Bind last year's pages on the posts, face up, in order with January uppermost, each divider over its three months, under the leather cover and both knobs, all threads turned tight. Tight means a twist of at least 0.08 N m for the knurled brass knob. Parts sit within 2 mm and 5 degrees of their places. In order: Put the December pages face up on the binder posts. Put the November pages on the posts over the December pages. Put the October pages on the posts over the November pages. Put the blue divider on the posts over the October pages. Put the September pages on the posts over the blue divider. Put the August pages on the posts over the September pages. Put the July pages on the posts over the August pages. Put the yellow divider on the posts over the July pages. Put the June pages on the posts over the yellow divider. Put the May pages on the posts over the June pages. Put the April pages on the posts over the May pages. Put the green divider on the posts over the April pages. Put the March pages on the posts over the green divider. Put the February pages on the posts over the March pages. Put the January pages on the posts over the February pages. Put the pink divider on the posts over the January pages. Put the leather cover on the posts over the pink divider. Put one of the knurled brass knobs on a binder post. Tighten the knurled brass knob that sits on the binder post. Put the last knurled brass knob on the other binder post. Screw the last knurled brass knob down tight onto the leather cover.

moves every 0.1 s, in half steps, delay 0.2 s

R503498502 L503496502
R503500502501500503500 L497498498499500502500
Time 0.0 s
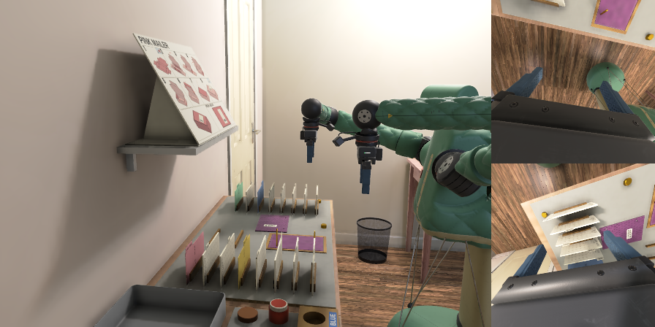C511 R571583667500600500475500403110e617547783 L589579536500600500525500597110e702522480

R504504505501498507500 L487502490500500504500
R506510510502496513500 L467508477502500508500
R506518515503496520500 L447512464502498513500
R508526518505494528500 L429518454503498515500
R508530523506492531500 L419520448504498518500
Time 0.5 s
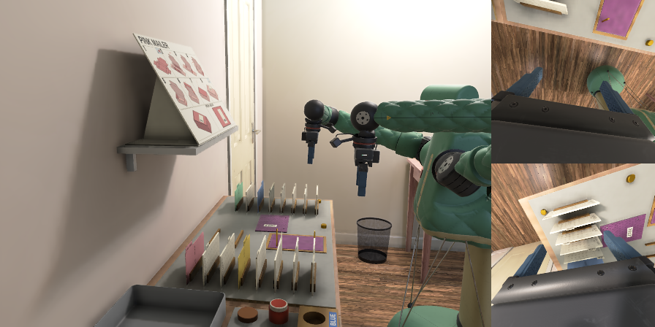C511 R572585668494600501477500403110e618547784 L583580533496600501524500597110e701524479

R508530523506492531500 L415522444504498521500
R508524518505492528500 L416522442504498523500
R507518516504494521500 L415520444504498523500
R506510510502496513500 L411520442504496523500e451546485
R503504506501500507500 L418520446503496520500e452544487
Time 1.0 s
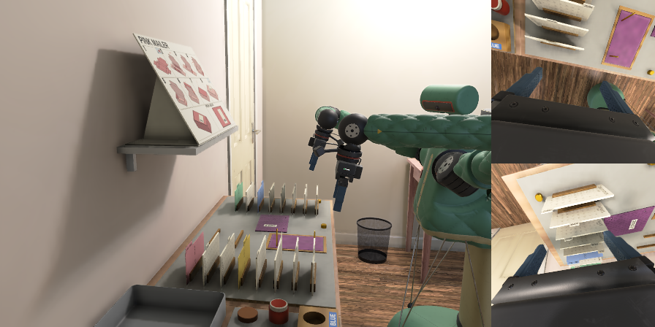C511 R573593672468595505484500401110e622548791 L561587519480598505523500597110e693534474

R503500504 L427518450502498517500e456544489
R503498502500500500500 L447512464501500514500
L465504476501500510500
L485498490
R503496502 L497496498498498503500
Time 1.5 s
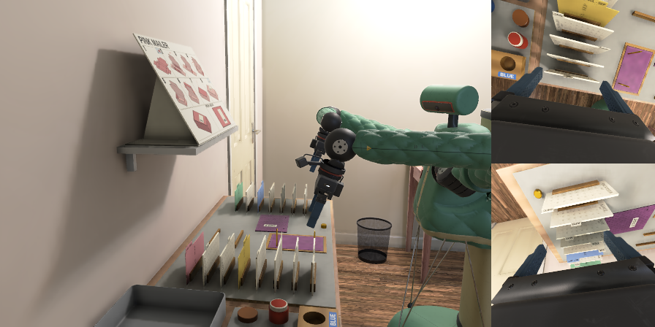C511 R573594673464593506484500401110e623548793 L542592507466594508521500598110e685543472

hold
hold
hold
hold
hold
R503496502 L505494503
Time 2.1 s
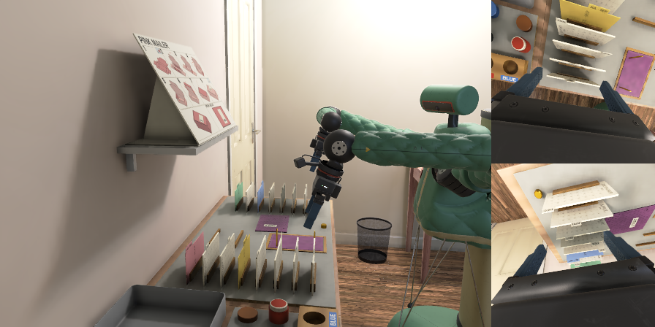C511 R574594673464593506484500401110e623548793 L541592506464593507520501598110e684544471

R505494503 L507492504
hold
hold
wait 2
B500502500
B501505501
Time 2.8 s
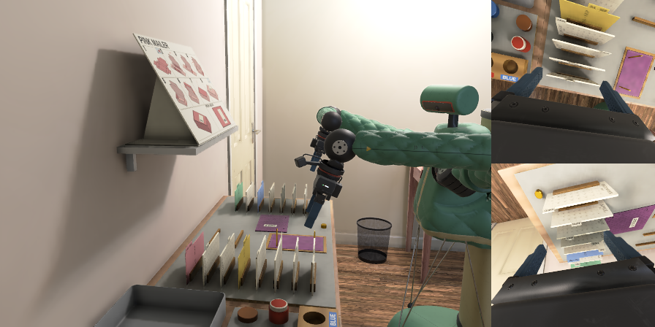C511 R574594673464593506484500401110e623548793 L541592506464593507520500598110e684544471

B502509501
B503513502
B503517502
B503521502
B504525503
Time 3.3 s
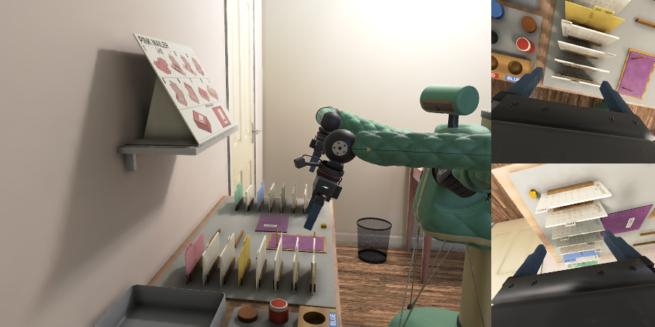C511 R572594669464593506485500401110e621548789 L540592501464593507520501598110e683544468

B505529504
R502498501 B506531504
B507535504
B507538505
B507541505
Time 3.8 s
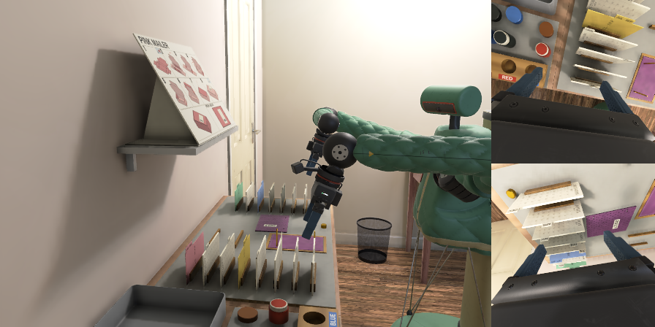C511 R566594654464593505486500401110e614548775 L536592486464593506519501598110e680544455

B508544505
B508547506
L502496501 B508550506
B509551506
B510552506
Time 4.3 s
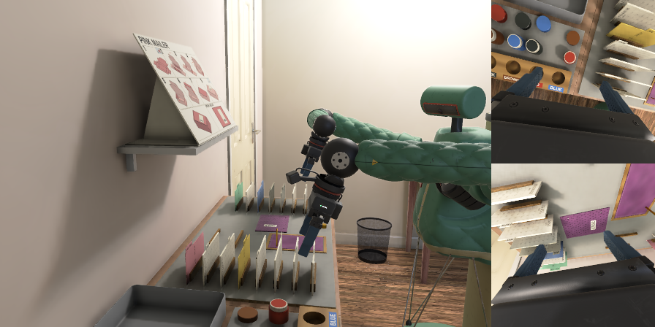C511 R557594629464593504488500401110e603548753 L530592461464593506517501599110e675544434

B510555507
B509555507
B510557507
B510556507
B510558507
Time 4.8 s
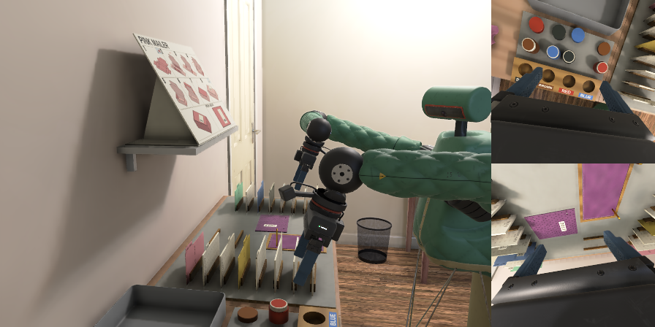C511 R546594599464593504490500400110e589548724 L523592430464593505515500599110e668544407

B510558507
B510558507
B510558507
B510557507
B510554507
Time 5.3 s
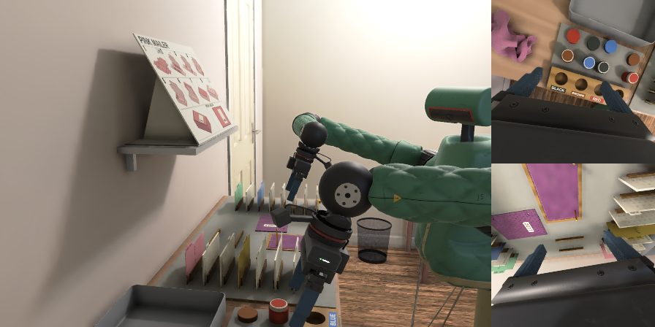C511 R535594567464593503493500400110e575548693 L517592397464593504512501599110e662544378

B510554507
B509552506
B509550506
B508547506
B508545506
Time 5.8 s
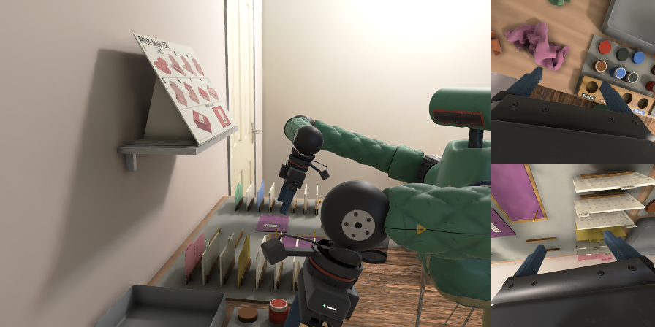C511 R525594536464593502495500400110e563548663 L511592366464593503510501600110e657544350

B507543505
B507540505
B507536504
B506534504
B505530504
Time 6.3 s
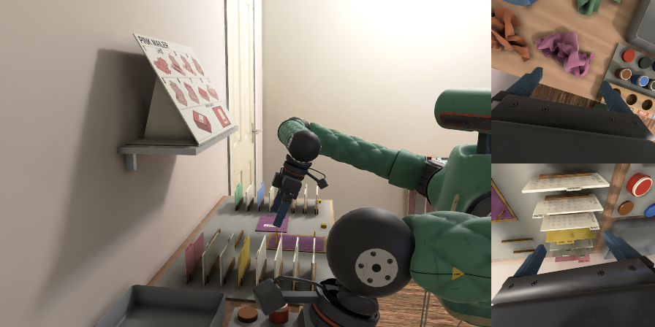C511 R519594511464593501497500400110e553548639 L508592341464593502508500600110e654544327

B505527503
B504523503
B503519502
B503514502
B502511501
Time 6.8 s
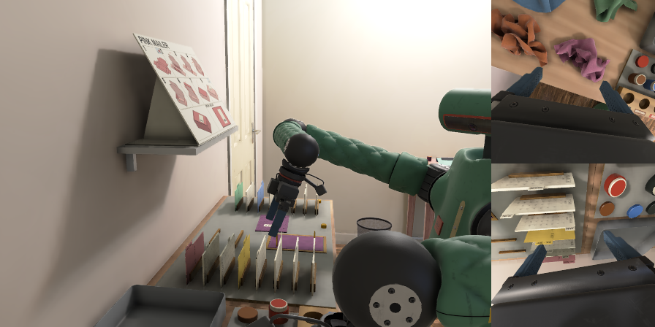C511 R514594496464593501498500400110e547548622 L506592325464593502506500600110e652544312

L503494504500500500500 B501507501
hold
hold
hold
hold
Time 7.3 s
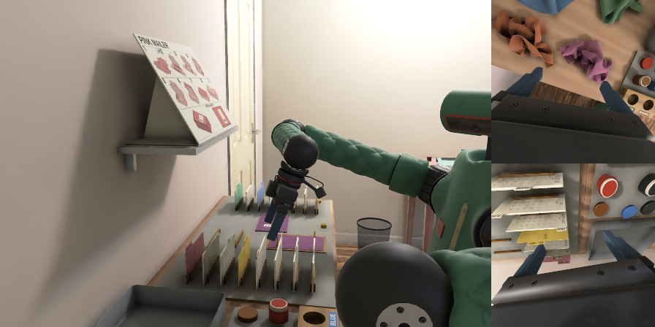C511 R513594491464593501499500400110e545548617 L505592321464593502506500600110e651544307

hold
hold
R503494502 L503492502
R503488504e497496494 L503486502e486500497
R503480504e495486493 L503478502e486492497
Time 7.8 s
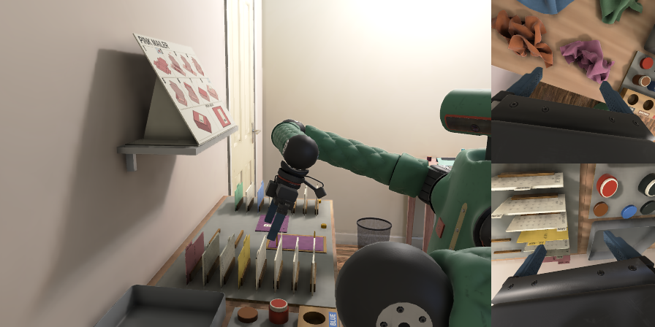C511 R513594491464593501499500400110e545548617 L505592321464593502506500600110e651544307

R502472501e495480493 L503472502e487486495
R502468501e493476492 L503466502e487480495
R502462501e495470493 L502460501e484474496
R503454502e495462493 L501454503e484470496
R503448502e497458494 L503448504e486468497
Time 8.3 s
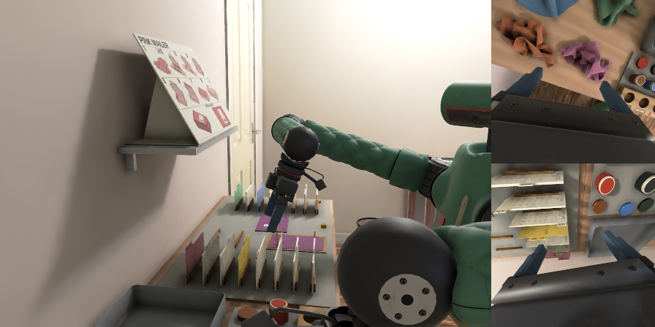C511 R513588492464593501499500400110e545543617 L505586321464593502506500600110e651539307

R503444504e497458494 L503444502e486468497
R503448504e495462493 L503446502e486470497
R502456501e495464493 L503454502e484472496
R502458501e493464492 L502456501e484472496
R502458501e495464493 L502458501e484470496
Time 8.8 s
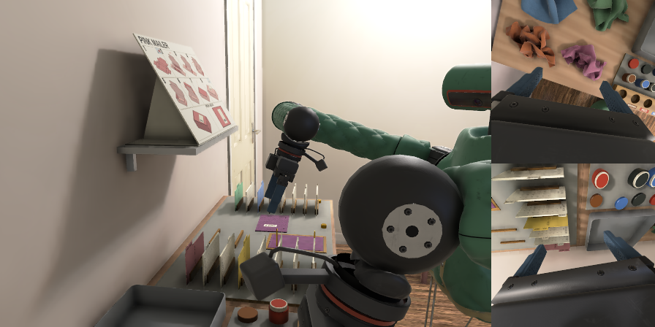C511 R513575492464593501499500400110e546531617 L505573321464593502506500600110e651528308

R503454502e495462493 L503452504e486468497
R503456502e495464493 L503454502e486470497
R503458502e495466493 L503456502e484472496
R502460501e493466492 L503458502e484474496
R502458501e493466492 L503458504e485472494
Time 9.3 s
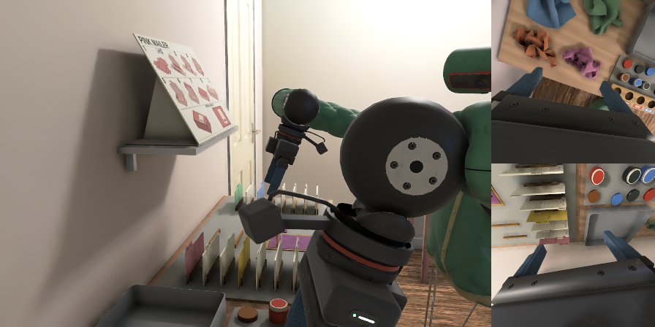C511 R513565492464593501499500400110e546521617 L505563321464593502506500600110e651518308

R503454504e495462493 L503454502e484468496
R503454504e495460493 L503452502e484468496
R503454502e495462493 L503452502e484470496
R503454502e494462490 L503452504e484470496
R503454502e493462492 L502454501e484470496
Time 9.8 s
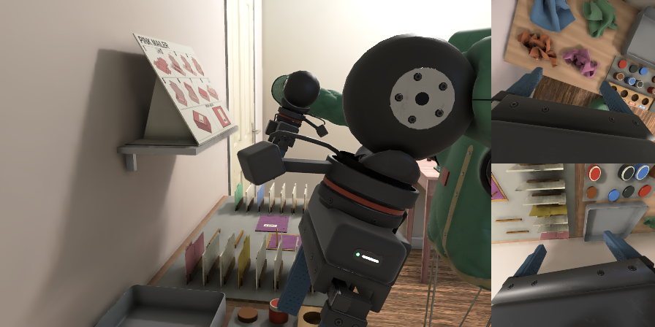C511 R513554492464593501499500400110e546510617 L505552321464593502506500600110e652507307

R503456502e493462492 L503454502e484468496
R502452501e493460492 L503450502e484466496
R503452504e493460492 L503450502e484466496
R503450504e495458493 L503450502e484466496
R503454502e493460492 L503454504e484468496
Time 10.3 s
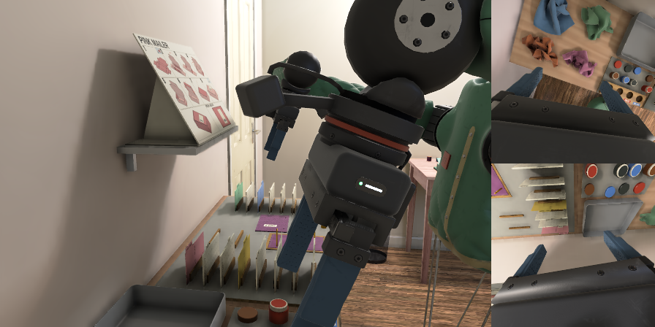C511 R513542492464593501499500400110e546499617 L505540321464593502506500600110e652496307

R502452501e494458490 L503450504e484466496
R503452502e494460490 L503450502e484468496
R503452502e493462492 L503452502e484470496
R503452502e493462492 L503452502e484468496
R503454504e493460492 L503452502e482468495
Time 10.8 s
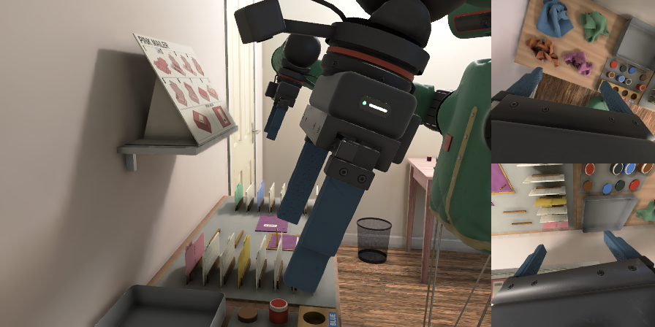C511 R513531492464593501499500400110e546487617 L505529321464593502506500600110e652483308

R503452504e495458493 L503450502e482466495
R503450502e494458490 L503448504e482466495
R503450502e494458490 L503448504e482466495
R503452502e494460490 L503452502e482468495
R503452502e494460490 L503452502e484468496
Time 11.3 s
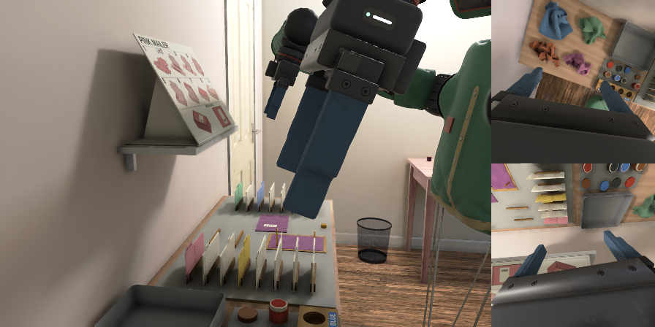C511 R513519492464593501499500400110e546475617 L505517321464593502506500600110e652471308

R502452501e494460490 L503450502e484468496
R503456504e493464492 L503454502e482472495
R503454504e493462492 L503452502e482470495
R503452502e494460490 L503450504e482468495
R503450502e494458490 L505450503e482468495
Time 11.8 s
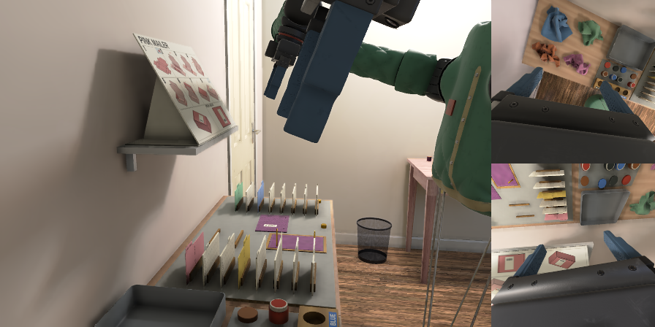C511 R513508492464593501499500400110e546463617 L505506321464593502506500600110e652460308

R503458502e493464492 L505458503e482470495
R503464502e491466491 L503462502e482470495
R503472502e491474491 L503470502e481478494
R503478504e493484492 L503478504e482492495
R503486504e494494490 L503486504e482504495
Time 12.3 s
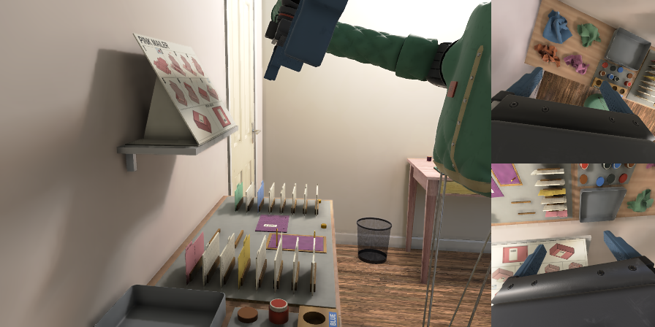C511 R513497492464593501499500400110e546452617 L505495321464593502506500600110e652448308

hold
hold
hold
hold
R507504516501504498460
R515514531501508494460
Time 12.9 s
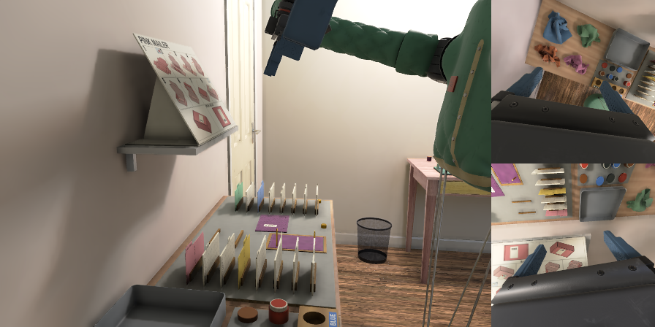C511 R513495492464593501499500400110e545449617 L505494321464593502506500600110e652445307

R523530558504514489460
R532544579505522482460
R538554597507526479460
R542554601507528479462e526530556
R543554599507528479500
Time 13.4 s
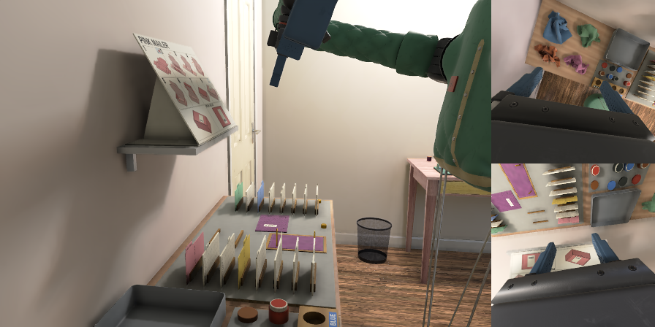C511 R518503504474596507486504401058e548453625 L505493321464593502506500600110e652445308

R543556599508528477500
R543556599506528476500
R541554598508528477500e538538560
R541556598508528477500e542536560 L503496502
R541554598507528479500e546536557
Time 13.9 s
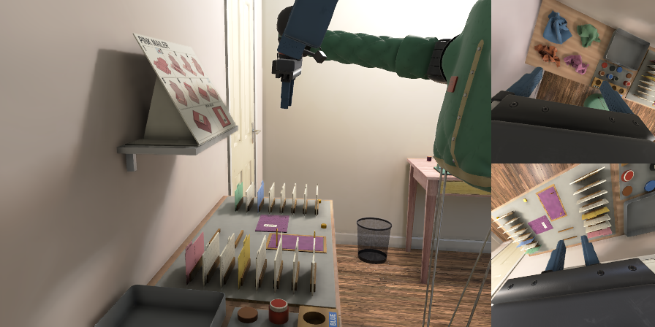C511 R529518530496599517464514408030e558462642 L505493321464593502506500600110e652445307

R541554598507528479500e551538560
R543556599504528480500e559538562
R539554595499526486500
R539554595494528490500
R537556594490528497500
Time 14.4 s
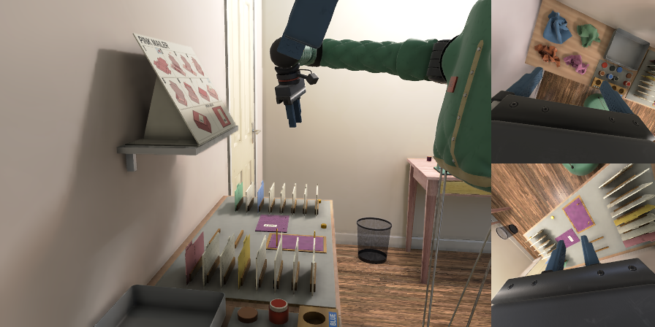C511 R540534555520596519446527420030e574471660 L505493321464593502506500600110e652446307

R537558594488528500500
R535558593486528501500e619538570
R535556590485528503500e620530560
R532554591485528503500
R534556592486528501500
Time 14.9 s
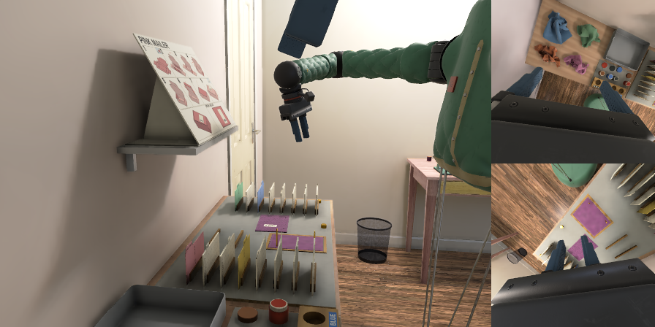C511 R549549578525597503428521434030e603483679 L505493321464593502506500600110e652446307

R532558591486528501500
R533558594485528503500
R532556591485528503500
R533556594485528503500
R534554592486528501500
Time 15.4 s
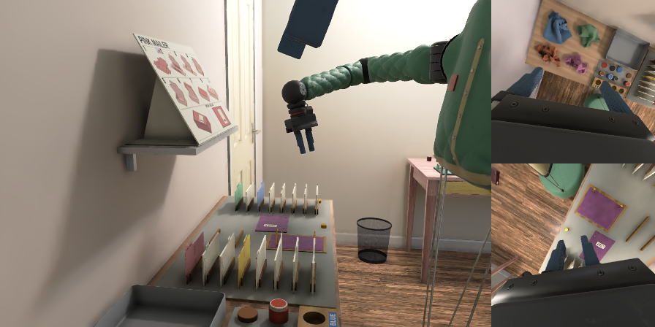C511 R557564602521596484413511452030e638489691 L505493321464593502506500600110e651445307

R532554591486528501500
R531556593486528504500
R531556593486528504500e582498497
R531556593485528503500e571500496
R530554590486528501500e561500493
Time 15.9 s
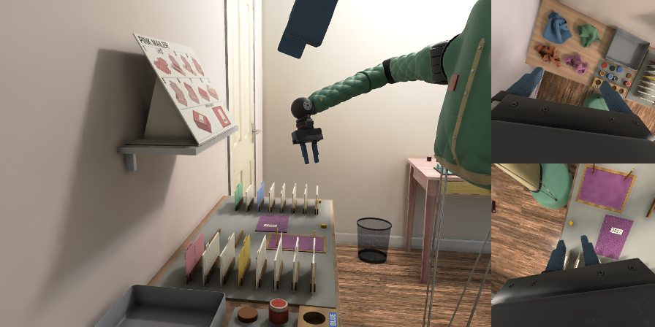C511 R566579626513594467403504475030e666489692 L505493321464593502506500600110e651445307

R531554593486528501500e552496492
R531554593485528503500e543498492
R529554592485528503500
R529556592487526502500
R529556587487526502500
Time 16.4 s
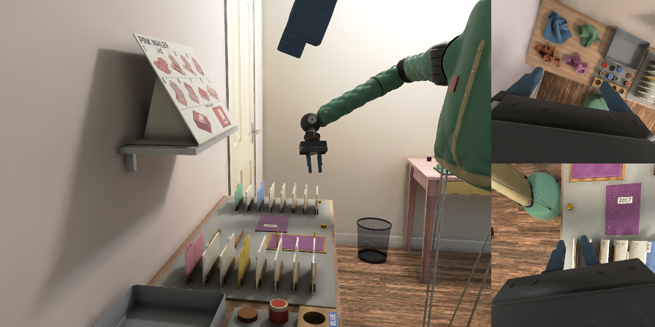C511 R574594650501588452400501499030e684488691 L505493321464593502506500600110e651446307

R526558581487524502500
R520564559490518501500
R510566535496510500500
R507566516500506500500
R504558505
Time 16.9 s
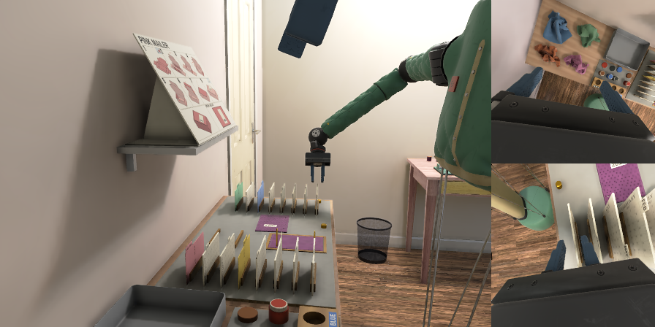C511 R580610669489582444402500519030e687488690 L505493322464593502506500600110e650447307

R503540499
R501522498
hold
R504500500500500500500
hold
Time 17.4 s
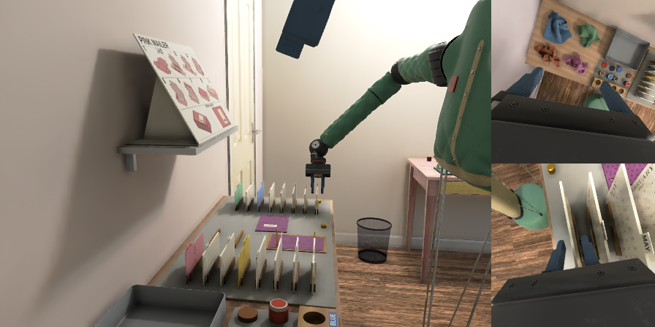C511 R580622670488582444402500521030e679490691 L505493322464593502506500600110e651446307

hold
hold
hold
R499498497
hold
R501496498
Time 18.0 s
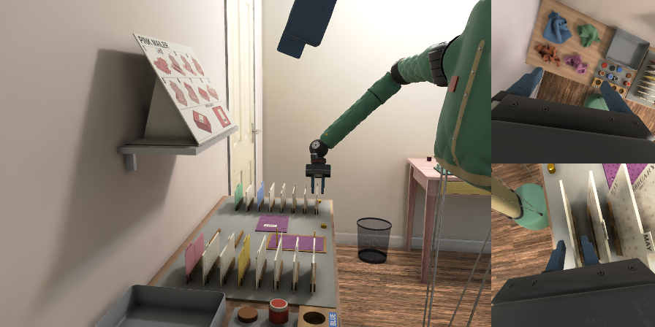C511 R580622670488582444402500521030e679490691 L505493322464593502506500600110e651446307

hold
hold
hold
R501498498500500500470
hold
hold
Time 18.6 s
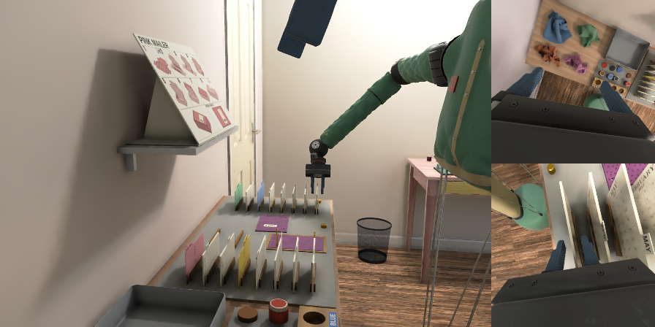C511 R580622670488582444402500521030e679490691 L505493322464593502506500600110e651446307

hold
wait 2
R502488501
R503478499
R502462497498502499500
R500450488497504498500e525498496
